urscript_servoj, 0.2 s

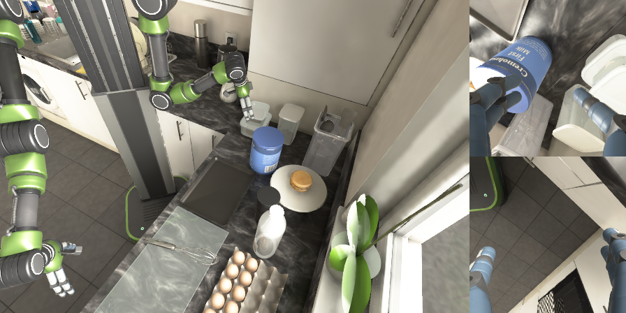R joints 0 39 36 0 -116 0, 599 -221 35, 0 0 -100, 100 0 0, 126, tips 0 -75 146, 12 74 147, -12 74 147. L joints 65 -12 137 -28 -110 -89, 206 527 217, 34 22 -91, -91 32 -27, 63, tips 0 41 146, 12 -40 147, -12 -40 147. Torso joints 816. Camera 985 186 873, -63 23 -75, 30 95 4
servoj([-0.0001, 0.6853, 0.6335, -0.0004, -2.0174, 0.0003]) # right
rq_move(0) # right
set_thumb([0.000, -0.075, 0.146]) # right
set_index([0.012, 0.074, 0.147]) # right
set_middle([-0.012, 0.074, 0.147]) # right
servoj([1.1298, -0.2124, 2.3986, -0.4965, -1.9155, -1.5450]) # left
rq_move(127) # left
set_thumb([0.000, 0.041, 0.146]) # left
set_index([0.012, -0.040, 0.147]) # left
set_middle([-0.012, -0.040, 0.147]) # left
set_torso([0.816])

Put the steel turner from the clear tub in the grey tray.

servoj([-0.0001, 0.6840, 0.6362, -0.0004, -2.0184, 0.0003]) # right
servoj([1.1963, -0.0872, 2.3727, -0.3991, -1.8488, -1.6164]) # left
rq_move(150) # left
set_thumb([0.000, 0.037, 0.145]) # left
set_index([0.012, -0.037, 0.146]) # left
set_middle([-0.012, -0.037, 0.146]) # left
